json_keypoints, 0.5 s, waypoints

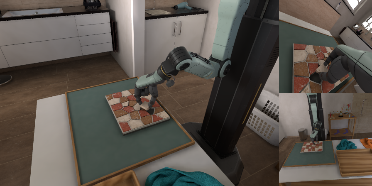R 464 16 65, 3 -1 -100, 75 -66 3, 15, tips 19 31 149, 21 76 150, 8 54 76, -13 51 67. Base. Camera 713 590 554, -30 -77 -57, -93 37 -1
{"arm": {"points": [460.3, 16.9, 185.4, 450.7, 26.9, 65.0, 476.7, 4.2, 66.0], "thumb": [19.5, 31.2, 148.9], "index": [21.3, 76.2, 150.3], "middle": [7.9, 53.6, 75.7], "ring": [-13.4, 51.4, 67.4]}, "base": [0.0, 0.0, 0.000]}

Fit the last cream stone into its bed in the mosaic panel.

{"arm": {"points": [442.9, 36.4, 177.1, 437.4, 43.0, 57.0, 451.3, 28.2, 57.3], "thumb": [21.5, 43.2, 146.4], "index": [22.3, 64.7, 147.3], "middle": [7.9, 53.7, 75.6], "ring": [-13.4, 50.3, 68.6]}, "base": [-0.2, 0.0, 0.000]}
